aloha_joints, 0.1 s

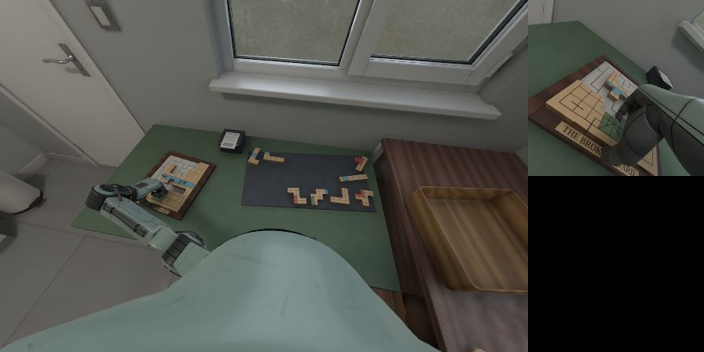R joints -69 36 68 -37 -96 74, 429 561 38, 0 0 -100, 98 -21 0, 41, tips 19 15 149, 20 97 150, 8 53 89, -13 48 79. Torso joints 544. Base. Camera 102 10 781, 57 7 -82, 13 -99 0
[-1.196, 0.634, 1.182, -0.642, -1.673, 1.291, 0.36, 0.019, 0.015, 0.149, 0.020, 0.097, 0.150, 0.008, 0.053, 0.089, -0.013, 0.048, 0.079, 0.544, 0.000, 0.000, 0.000]

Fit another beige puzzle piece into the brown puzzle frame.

[-1.196, 0.637, 1.197, -0.643, -1.687, 1.281, 0.36, 0.019, 0.015, 0.149, 0.020, 0.098, 0.150, 0.008, 0.053, 0.090, -0.013, 0.048, 0.079, 0.544, 0.000, 0.000, 0.000]
